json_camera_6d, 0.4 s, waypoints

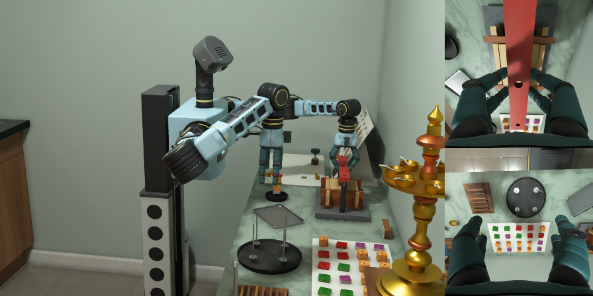R 138 69 1440, 0 96 29, 19 -28 94, 112, tips 19 -66 131, 19 66 131, -19 66 131, -19 -66 131. L 453 68 1898, -2 96 28, 99 6 -16, 27, tips 18 21 130, 19 -22 131, -19 -22 130, -19 21 130. Base. Camera 776, 0 -96 -29
{"right": {"position": [0.138, 0.069, 1.440], "rotation": [-0.982, -0.057, 0.181, 0.189, -0.284, 0.940], "gripper": 0.112, "thumb": [0.019, -0.066, 0.131], "index": [0.019, 0.066, 0.131], "middle": [-0.019, 0.066, 0.131], "ring": [-0.019, -0.066, 0.131]}, "left": {"position": [0.453, 0.068, 1.898], "rotation": [0.172, -0.276, 0.946, 0.985, 0.064, -0.160], "gripper": 0.027, "thumb": [0.018, 0.021, 0.130], "index": [0.019, -0.022, 0.131], "middle": [-0.019, -0.022, 0.130], "ring": [-0.019, 0.021, 0.130]}, "base": [0.000, 0.000, 0.000]}

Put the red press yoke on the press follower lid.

{"right": {"position": [0.138, 0.069, 1.440], "rotation": [-0.982, -0.056, 0.181, 0.189, -0.284, 0.940], "gripper": 0.112, "thumb": [0.019, -0.066, 0.131], "index": [0.019, 0.066, 0.131], "middle": [-0.019, 0.066, 0.131], "ring": [-0.019, -0.066, 0.131]}, "left": {"position": [0.453, 0.077, 1.901], "rotation": [0.176, -0.284, 0.942, 0.984, 0.058, -0.166], "gripper": 0.012, "thumb": [0.018, -0.005, 0.118], "index": [0.019, 0.019, 0.106], "middle": [-0.019, 0.018, 0.105], "ring": [-0.019, -0.019, 0.107]}, "base": [0.000, 0.000, 0.000]}
